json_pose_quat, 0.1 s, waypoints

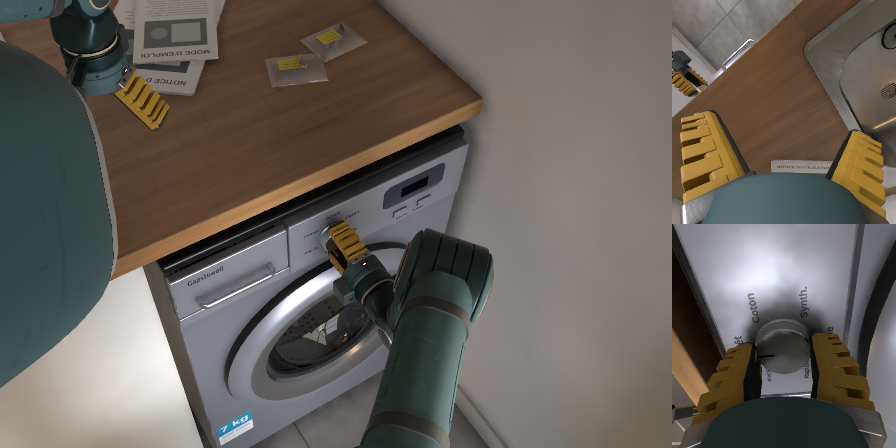R 677 -40 42, 71 70 0, 3 -3 -100, 46. L 566 246 370, 0 0 -100, 0 100 0, 87. Camera -20 -165 995, 61 11 -79, 22 -97 3
{"right": {"position": [0.677, -0.040, 0.042], "rotation": [0.648, -0.658, 0.258, -0.285], "gripper": 0.046}, "left": {"position": [0.566, 0.246, 0.370], "rotation": [0.000, 0.000, -1.000, 0.000], "gripper": 0.087}}

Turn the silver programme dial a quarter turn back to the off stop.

{"right": {"rotation": [0.649, -0.659, 0.257, -0.282], "gripper": 0.068}}
